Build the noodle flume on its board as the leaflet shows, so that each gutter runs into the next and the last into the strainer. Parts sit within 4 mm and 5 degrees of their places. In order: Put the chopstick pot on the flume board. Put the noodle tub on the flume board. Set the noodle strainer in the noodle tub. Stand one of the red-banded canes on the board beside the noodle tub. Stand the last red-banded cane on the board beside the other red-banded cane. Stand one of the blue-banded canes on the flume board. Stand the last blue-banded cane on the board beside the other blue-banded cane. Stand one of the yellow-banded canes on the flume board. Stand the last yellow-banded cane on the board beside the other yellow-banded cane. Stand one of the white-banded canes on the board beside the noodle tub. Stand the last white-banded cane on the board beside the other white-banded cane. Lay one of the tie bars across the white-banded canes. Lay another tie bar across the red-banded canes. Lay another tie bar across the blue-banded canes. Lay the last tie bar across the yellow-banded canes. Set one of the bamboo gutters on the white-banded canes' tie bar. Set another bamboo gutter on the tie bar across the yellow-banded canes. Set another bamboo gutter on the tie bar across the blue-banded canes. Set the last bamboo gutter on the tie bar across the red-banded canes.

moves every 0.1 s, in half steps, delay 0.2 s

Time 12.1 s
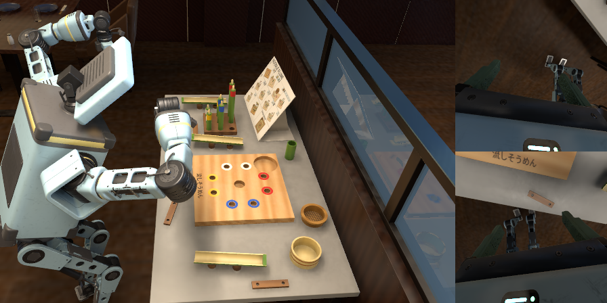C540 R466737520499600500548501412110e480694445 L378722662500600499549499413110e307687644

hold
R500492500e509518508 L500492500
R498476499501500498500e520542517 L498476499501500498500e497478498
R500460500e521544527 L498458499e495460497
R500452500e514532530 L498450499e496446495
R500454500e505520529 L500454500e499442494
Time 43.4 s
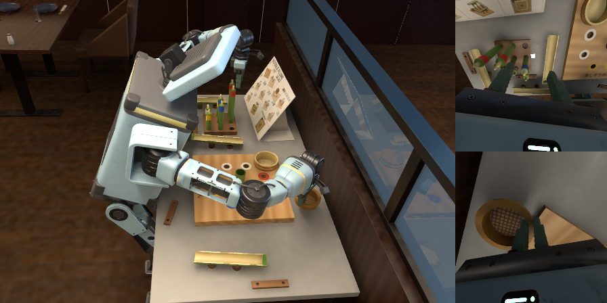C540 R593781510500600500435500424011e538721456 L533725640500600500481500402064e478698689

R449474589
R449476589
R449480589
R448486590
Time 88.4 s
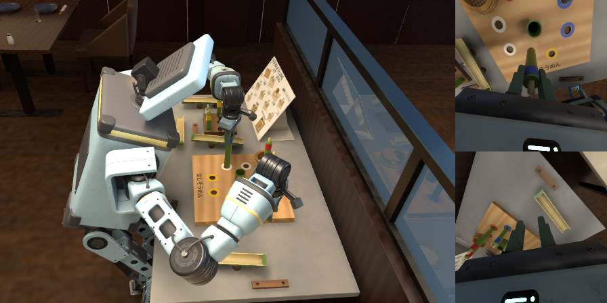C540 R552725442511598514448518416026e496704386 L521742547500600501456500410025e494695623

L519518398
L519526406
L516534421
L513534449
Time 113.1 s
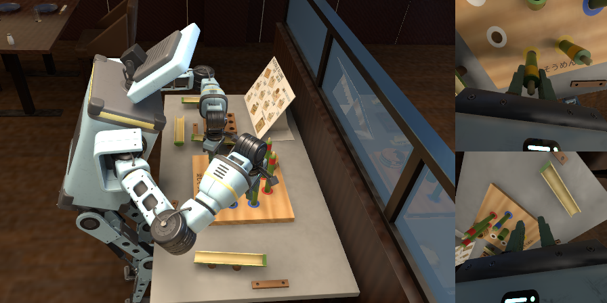C540 R538725463512598514447518417026e482704408 L505771553501600501456501410025e491714629

L500530500
L500526500
L500514500
hold
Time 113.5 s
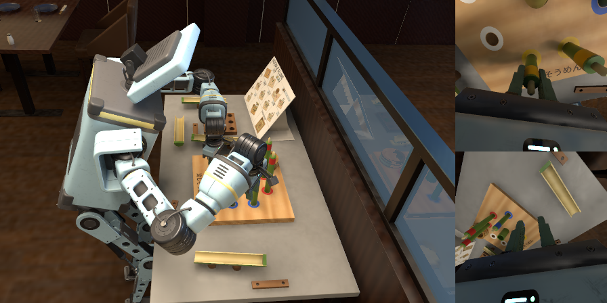C540 R538725463512598514447518417026e482704408 L505778553501600502456502410025e491718629

hold
hold
L501504503500500500517
hold
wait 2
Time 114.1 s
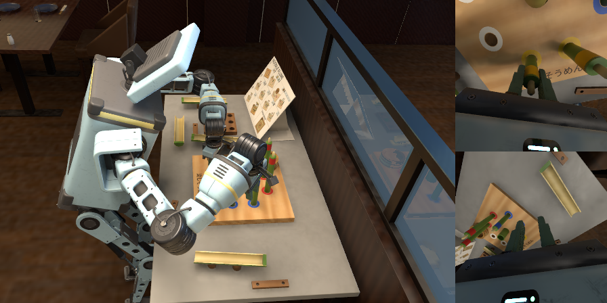C540 R538725463512598514447518417026e482704408 L505779553501600502455502410025e490719629

L500488500
L501470498
L501448498e504466500
L498430499e504454500
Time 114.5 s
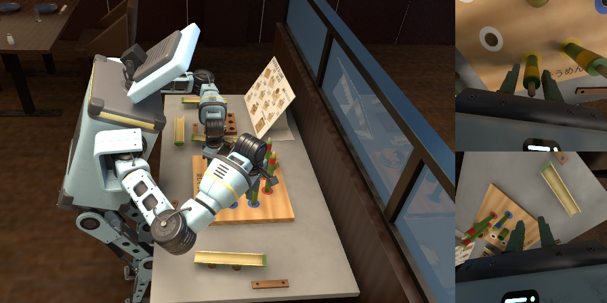C540 R538725463512598514447518417026e482704408 L505779553501600502456502410042e490719629

L498428503
L498442511
L499460532
L496470563
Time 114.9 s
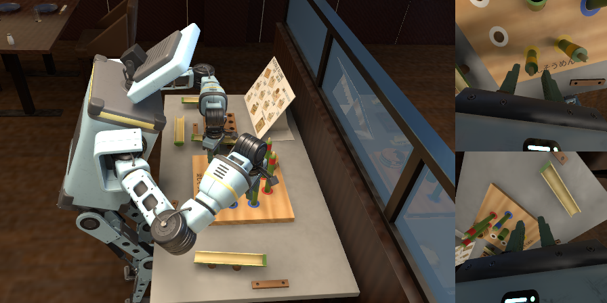C540 R538724463512598514447518417026e482704408 L505766553502600502456502410042e491711630

L492480592500500500503
L492488608
L491494612499500502500e438494596
L490498614e430494593
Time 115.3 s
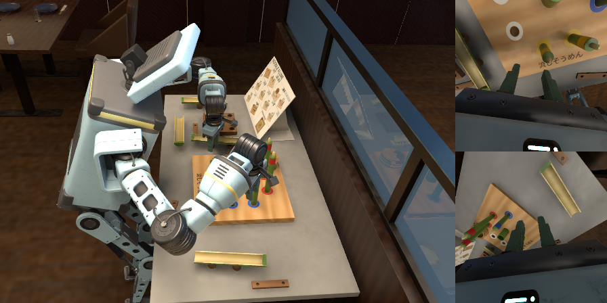C540 R538725463512598514447518417026e482704408 L504759566502600502456502410045e486707641

L491500612e425498585
L490502614e420502580
L490502614e416502570
L491504612e413502564
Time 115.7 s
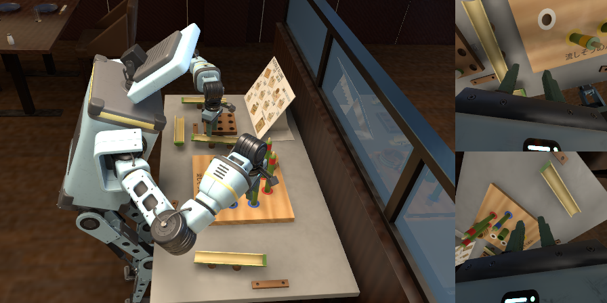C540 R538725463512598514447518417026e482704408 L502758590501600501456501410045e471707661

L491506612e411502555
L491510612e411504548
L491512612e414504540
L491512612e419502532
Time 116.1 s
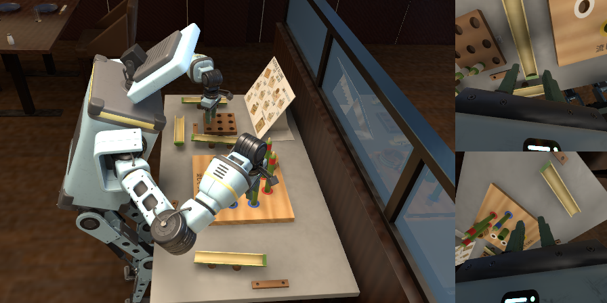C540 R538724463512598514447518417026e482704408 L501758614501600501456501410045e452707675

L491512612
L491514612500500500500
L491518612
L491522612
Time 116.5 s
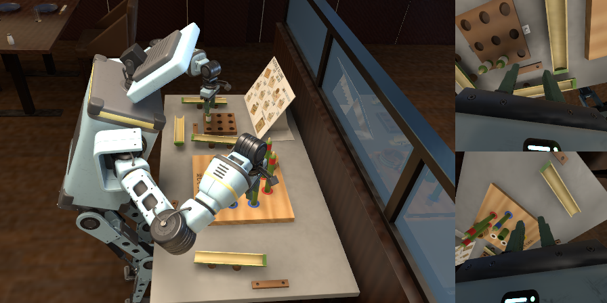C540 R538724463512598514447518417026e481704408 L499761638500600501456501410045e435708682

L492528608
L493532597
L494536574
L496534545
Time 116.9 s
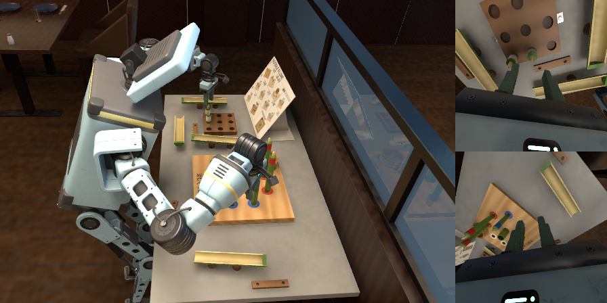C540 R538725463512598514447518417026e481704408 L498766662500600500455500410045e423709685

L499524521
L500512507
hold
hold
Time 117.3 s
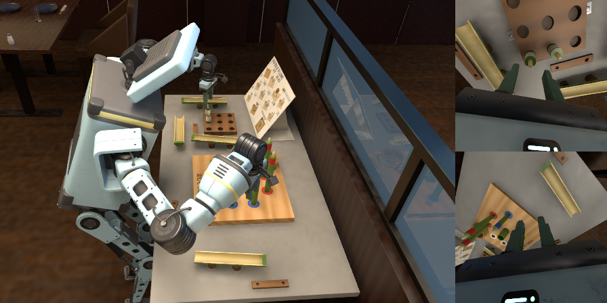C540 R538725463512598514447518417026e481704408 L497773673500600500455500410045e420710685

hold
L501514498
L502532497
L501546498
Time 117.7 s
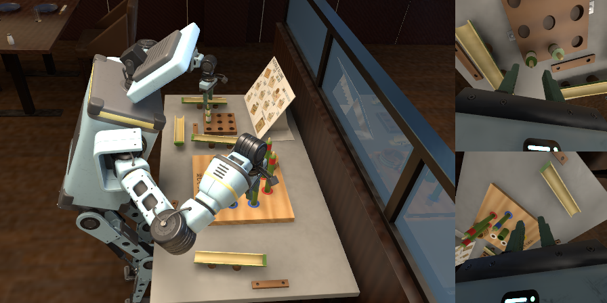C540 R538725463512598514447518417026e481704408 L497773673500600500455500410045e420711685

L500550500
L500552500e510506499
L500552500
L500542500
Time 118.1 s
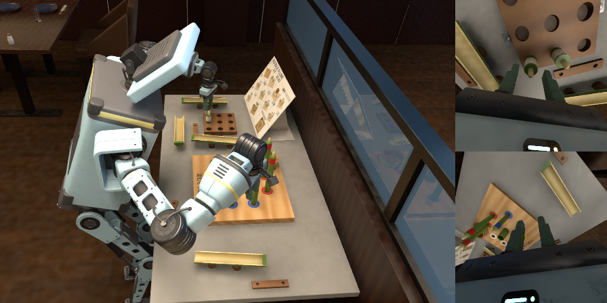C540 R538725463512598514447518417026e481704408 L497783673500600500455500410045e421713685

L500534500
L500520500
hold
hold
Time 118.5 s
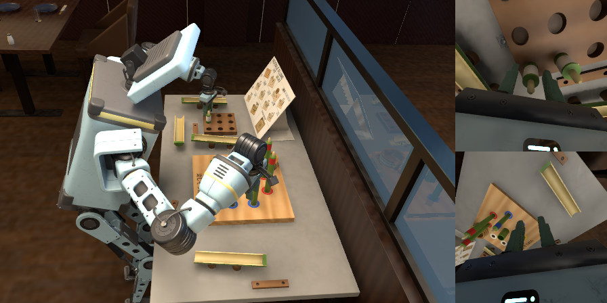C540 R538724463512598514447518417026e482704408 L497792673500600500455500410045e423714685

L500498500500498500460
L500498500500498500460
L500500500500500500461
hold
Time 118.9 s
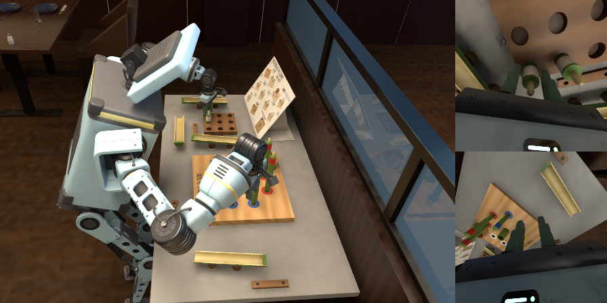C540 R538725463512598514447518417026e482704408 L497792673500600500456500410032e423715685

hold
hold
L500482500
L500462500
L501444498
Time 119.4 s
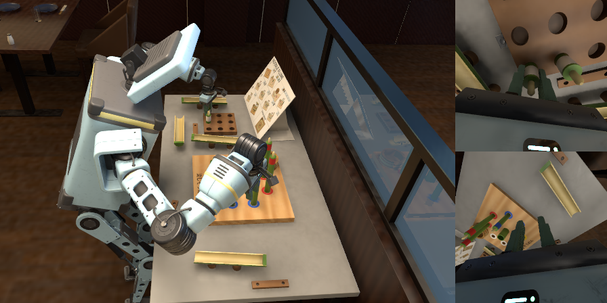C540 R538725463512598514447518417026e482704408 L497792673500600500456500410025e423715685

L505436496
L522434483499498502500
L543440465499494502500
L561452444500494500500
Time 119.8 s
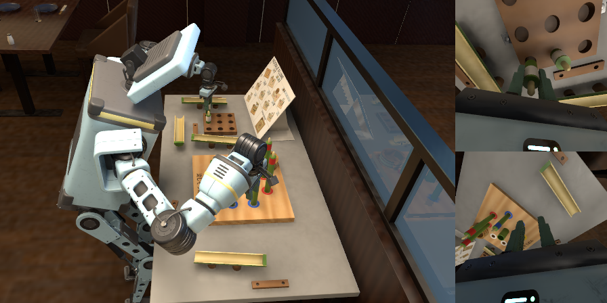C540 R538725463512598514447518417026e482704408 L498781673500600500456500410025e421712685

L566462428500494500500e573492484
L565472415500494500500e579490479
L559478409500492500500
L550484401500492500500
